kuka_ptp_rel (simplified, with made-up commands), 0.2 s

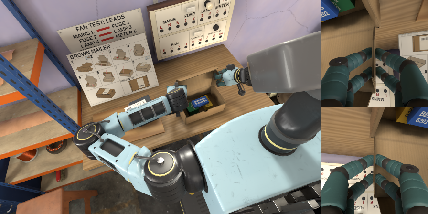R joints 71 62 -84 140 -149 69 159, 469 -132 932, 71 20 -68, -28 96 -2, 0, tips 18 -6 130, 19 6 130, -19 6 130, -19 -6 130. L joints 71 50 -85 136 -152 76 163, 470 79 931, 71 -21 -67, 30 95 1, 0, tips 18 5 130, 19 -7 130, -19 -6 130, -19 7 131. Torso joints 652. Base. Camera -27 224 1559, 57 -6 -82, -28 -95 -12

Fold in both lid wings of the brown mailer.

R: PTP_REL {A1 -0.88, A2 -4.65, A3 0.33, A4 -0.40, A5 -2.40, A6 8.09, A7 6.29}
R: GRIP(0.4)
L: PTP_REL {A1 -0.78, A2 -4.43, A3 0.44, A4 -1.16, A5 -1.34, A6 7.24, A7 5.38}
